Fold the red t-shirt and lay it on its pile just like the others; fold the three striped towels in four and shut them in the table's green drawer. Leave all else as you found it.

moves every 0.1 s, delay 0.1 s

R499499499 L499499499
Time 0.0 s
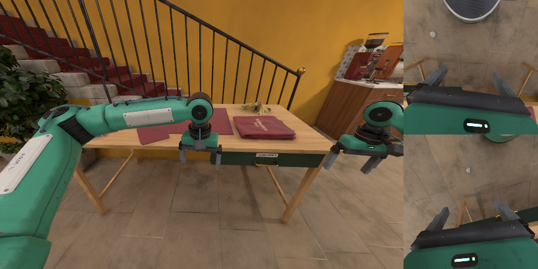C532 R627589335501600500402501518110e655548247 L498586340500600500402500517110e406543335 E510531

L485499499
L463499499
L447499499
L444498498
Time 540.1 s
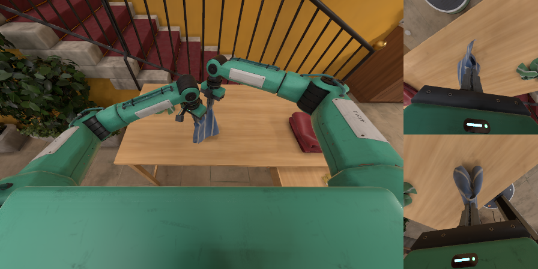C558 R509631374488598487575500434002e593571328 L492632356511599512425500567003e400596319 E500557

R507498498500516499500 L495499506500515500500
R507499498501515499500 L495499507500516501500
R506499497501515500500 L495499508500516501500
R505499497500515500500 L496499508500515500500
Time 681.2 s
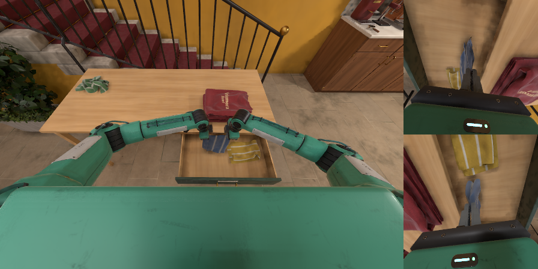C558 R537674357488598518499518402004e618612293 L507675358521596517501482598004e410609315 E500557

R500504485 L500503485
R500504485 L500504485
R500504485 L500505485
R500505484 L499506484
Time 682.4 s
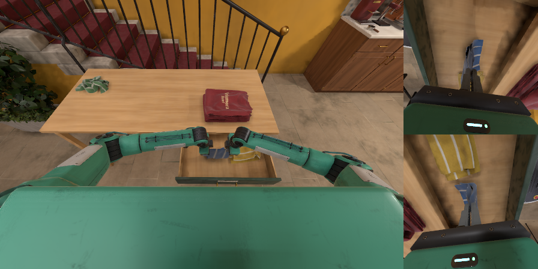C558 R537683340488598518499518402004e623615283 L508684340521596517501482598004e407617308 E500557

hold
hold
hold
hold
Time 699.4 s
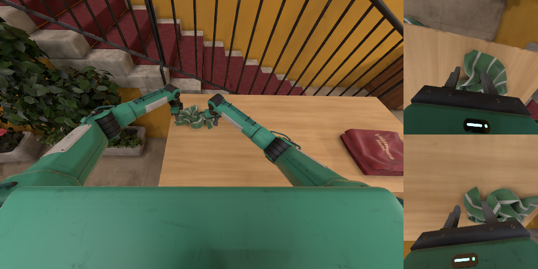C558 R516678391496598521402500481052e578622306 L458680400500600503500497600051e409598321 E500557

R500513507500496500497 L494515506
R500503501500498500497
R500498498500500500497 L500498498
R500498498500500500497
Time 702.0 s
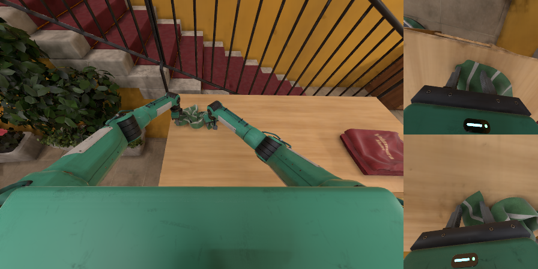C558 R514693396495598521403500475044e569622308 L455696403500600500499500600048e426603323 E500557

hold
R501503499500500500494 L500501499500500500494
R501503499500500500490 L500501499500500500490
R501503499500501499493 L500501499500500500490
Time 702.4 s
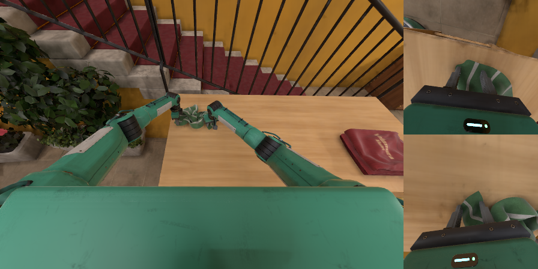C558 R514693396494598521403500475038e569622308 L455696404500600500499500600044e426603323 E500557

L500501498
hold
hold
R501503499500500500494 L500501498500500500493
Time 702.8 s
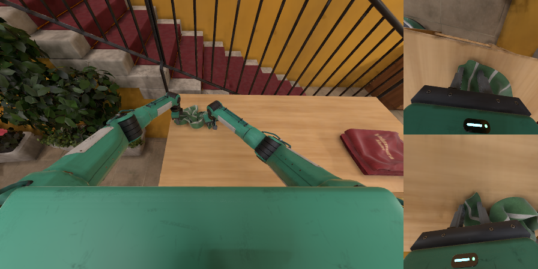C558 R514693396495598521403500475031e568622308 L455696404500600500500500600034e427603323 E500557

hold
R502503499500500500494 L500501498500500500493
hold
R502503498499500499493 L500501498500500500493
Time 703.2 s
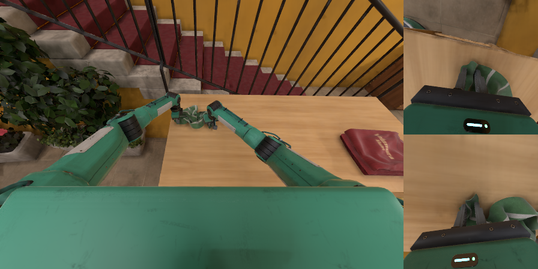C558 R514693396494598521403500475019e569622308 L455696403500600500500500600020e427603323 E500557

hold
R501503499500500500500
R501502499500500500495 L500501498500500500495
hold
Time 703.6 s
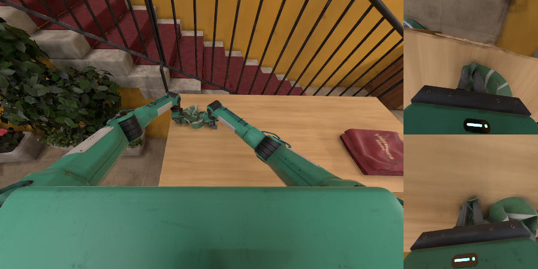C558 R514693396494598520403500475006e568622308 L455696403500600500500500600007e427603323 E500557

hold
R501503498500500500495 L500501498500500500495
hold
hold
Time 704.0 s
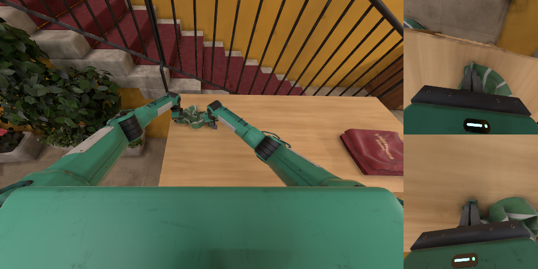C558 R514693396495598520403500475003e568622308 L455696403500600500500500600003e427603323 E500557

hold
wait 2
R503496498499498500500 L500493496
R504488497499496500500 L500486494
R503482497499496499500e509494505 L500481493e481493500
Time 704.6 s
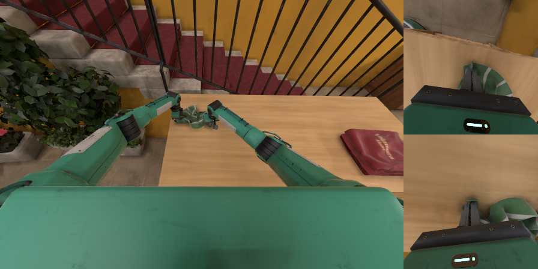C558 R515691395494598519404500472003e570622307 L455693402499600500500500600003e422603321 E500557

R502481496499496499500 L500479493e484491501
R503482496499495500500 L500479494
R503483496499495500500 L501480494
R504483497499495500500 L501481494
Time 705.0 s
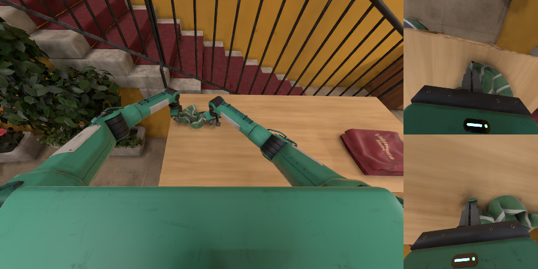C558 R516684393494598518406500466003e575620308 L456685400500600500500500600003e414600322 E500557

R504481497499495500500 L500480493
R505476491499491499500 L501475488500500499500
R508472484499487498500 L501471481
R510470482498486499500 L501469478500500499500
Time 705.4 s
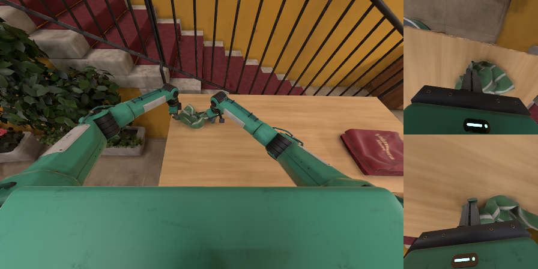C558 R518675391493598516410501456003e579619308 L456676396500600500500500600003e407598321 E500557

R510469482498486499500 L501469478
R510469482499486498500 L501469479499500498500e480489496
R509470482499485498500 L501469479e481487497
R509470483498485499500 L501469479
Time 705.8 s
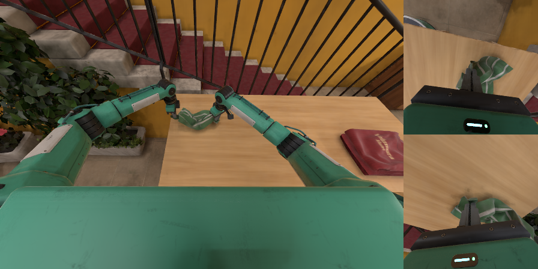C558 R523661382493599513423503436003e591615308 L456661387502600501499500600003e393592318 E500557

R510469483498485499500 L501470479500500499500
R510468482498486499500 L501469479
R509469482499486498500 L501469479499500499500
R510469482499485498500 L502469479499500499500
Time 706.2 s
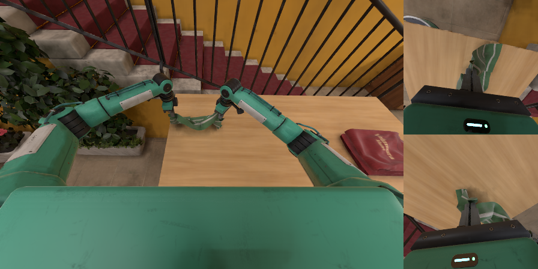C558 R526649376492599510437503422003e598612308 L457649379503600501499499600003e387589315 E500557

R510469482498486499500 L501469479499500498500
R509470481499487500500e515486502 L500470478
R509470480499488501500 L500470477500500499500
R509470479499489501500e517485500 L500471477500501499500
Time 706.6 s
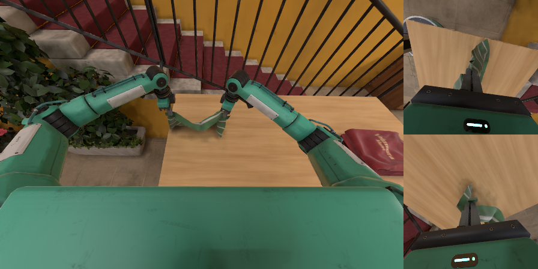C558 R531634367492599507457503410003e607605308 L457635369506600501499499600003e379584312 E500557

R509471478499489501500e521478501 L499472476
R509470478499489501500e522474501 L500471477500500499500
R509471478499489502500e521472501 L500471477500500499500
R509471478499489502500e519476499 L499471477
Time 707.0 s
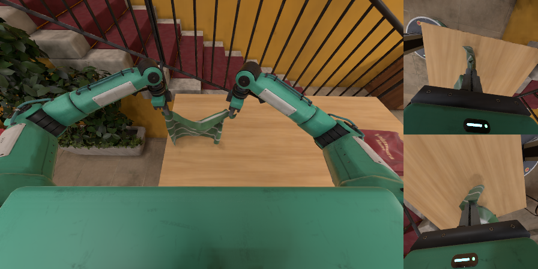C558 R535622357489599505472502404003e617595307 L457622359507600501500499600003e374580310 E500557

R509471479499489501500e518476499 L499471477499501499500
R509470479500489501500e517473499 L500471477499501498500
R509470478500489502500e516476497 L499472477
R509470478499489502500e516474496 L499472476500500499500
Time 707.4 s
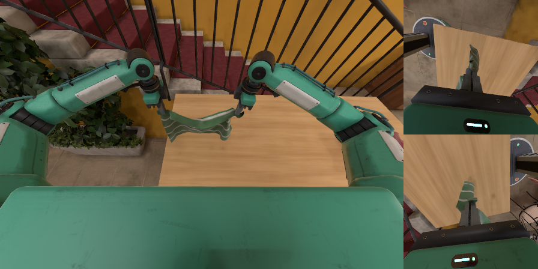C558 R539611349488599503487501401003e623586307 L456611351509600500501500600003e371576309 E500557

R508472480499489501500e514475497 L500473478
R505483487e508486498 L500483486
hold
R499499500
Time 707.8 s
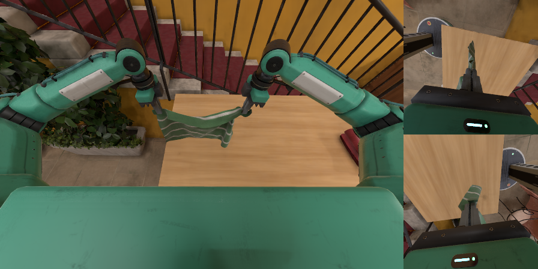C558 R541602343486599501498501400003e629577305 L456602344510600500501500600003e369572308 E500557

R499499500500499500500
hold
hold
hold
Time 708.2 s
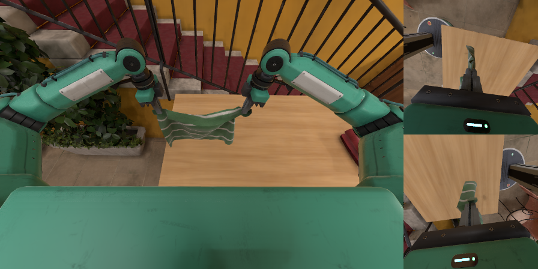C558 R541602343486599500499500400003e629577305 L456603344510599500501500600003e369572308 E500557

hold
hold
hold
hold
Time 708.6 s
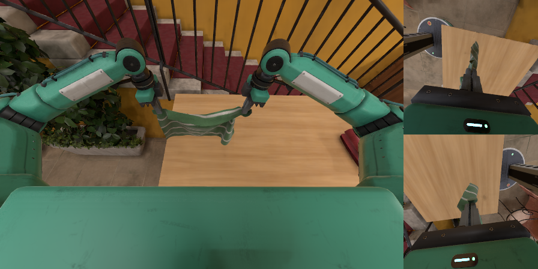C558 R541602343486599501499500400003e629577305 L456603344510599500501500600003e369572308 E500557

hold
hold
hold
hold
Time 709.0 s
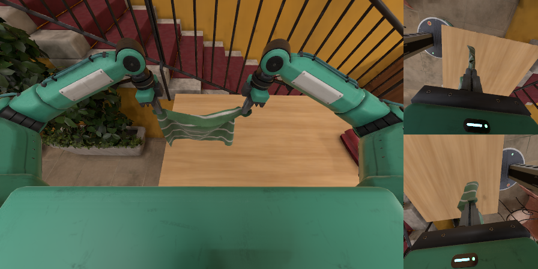C558 R541602343486599501499500400003e629577305 L456603344510599500501500600003e369572308 E500557

hold
hold
hold
hold
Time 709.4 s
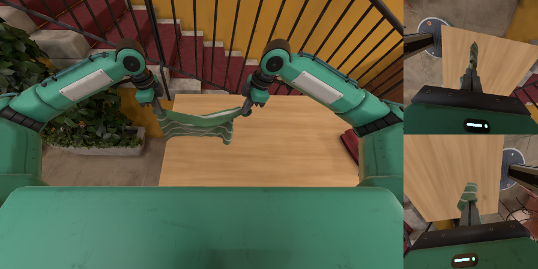C558 R541602343486599501499500400003e629577305 L456603344510599500501500600003e369572308 E500557

hold
hold
hold
hold
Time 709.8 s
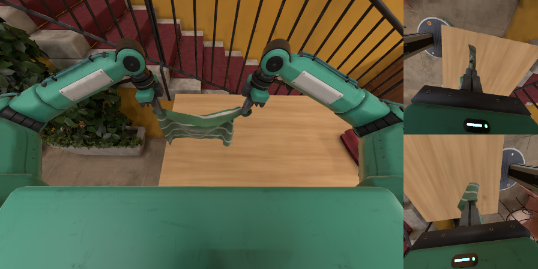C558 R541602343486599501499500400003e629577305 L456603344510599500501500600003e369572308 E500557

hold
hold
hold
hold
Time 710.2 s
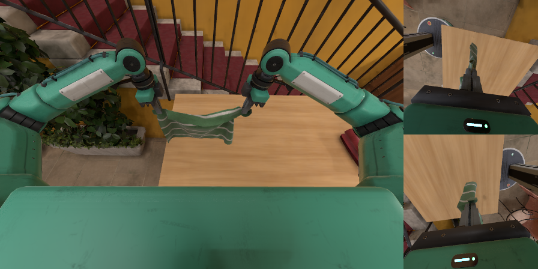C558 R541602343486599501499500400003e629577305 L456603344510599500501500600003e369572308 E500557

hold
hold
B500499500
B497494500
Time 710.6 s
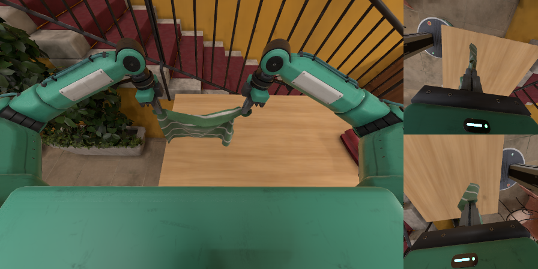C558 R541602343486599501499500400003e629577305 L456603344510599500501500600003e369572308 E500557

B492485500
B487475501
R505499496500500501500 B482466501
B478458501
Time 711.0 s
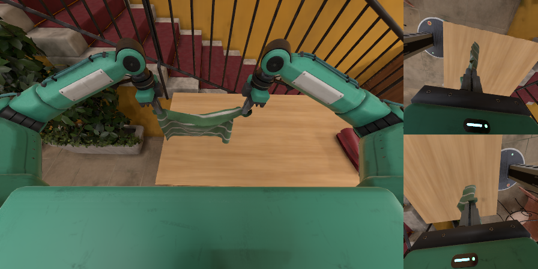C558 R542602342487599500499500400003e631577304 L457603343510599500501500600003e370572307 E500557

B474451501
B472447501
B470444501
B470442501
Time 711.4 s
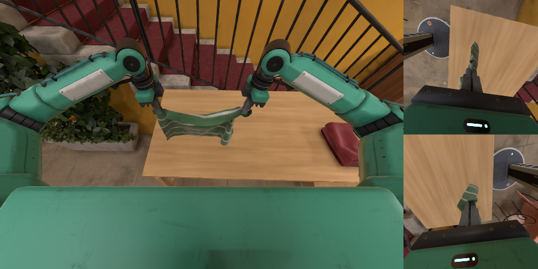C558 R541602343486599500499500400003e629577305 L456603344510599500501500600003e369572308 E500557

B470442501
B471445501
B473449501
B476454501
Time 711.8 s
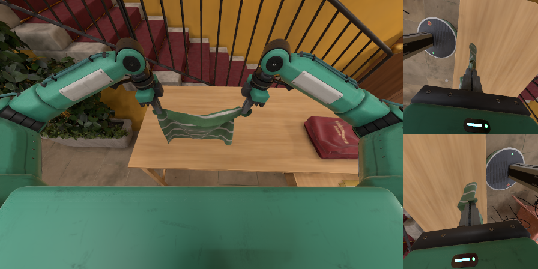C558 R541602343486599500499500400003e628577305 L456603344510600500501500600003e368572308 E500557

B480462501
B484471500
L496500500500500499500 B489480500
B495489500
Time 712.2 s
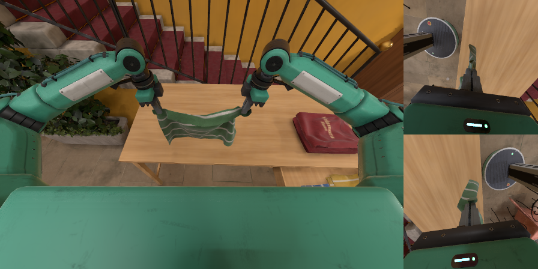C558 R541602343486599500499500400003e627577306 L456603344510600500501500600003e367573308 E500557

hold
hold
hold
hold
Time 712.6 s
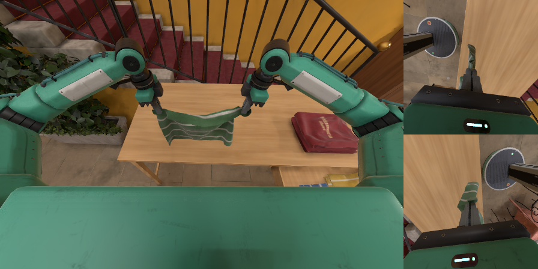C558 R541602343486599500499500400003e629577304 L456603344511599500501500600003e369573307 E500557

R502498497
hold
hold
hold
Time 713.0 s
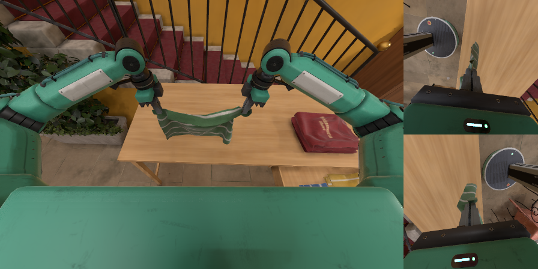C558 R541602343486599500499500400003e629577305 L456603344510599500501500600003e368573308 E500557

hold
hold
hold
hold
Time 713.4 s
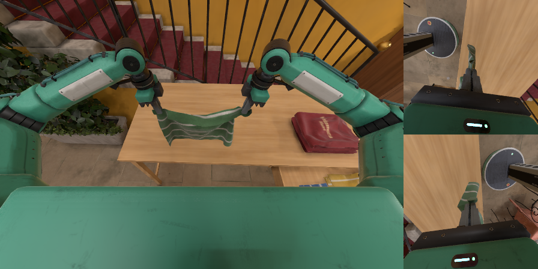C558 R541602343486599500499500400003e629577305 L456603344510599500501500600003e369572308 E500557

hold
hold
hold
hold
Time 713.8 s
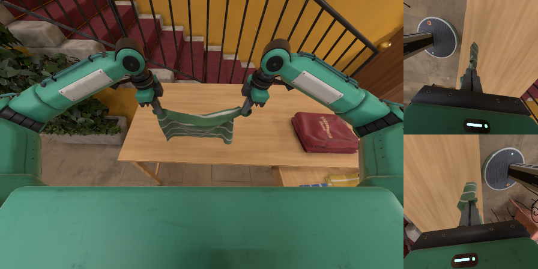C558 R541602343486599500499500400003e629577305 L456603344510599500501500600003e369572308 E500557

hold
hold
hold
hold
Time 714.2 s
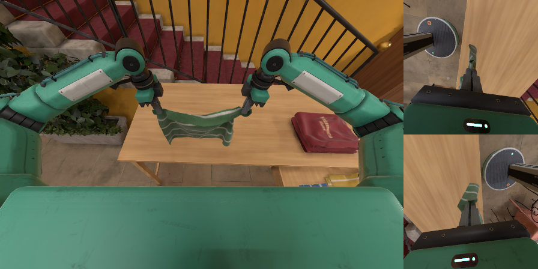C558 R541602343486599500499500400003e629577305 L456603344510599500501500600003e369572308 E500557

hold
hold
hold
hold
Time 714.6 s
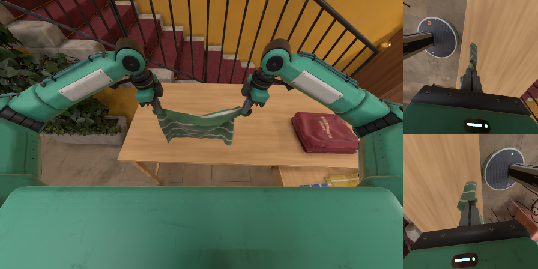C558 R541602343486599500499500400003e629577305 L456603344510599500501500600003e369572308 E500557

hold
hold
hold
hold
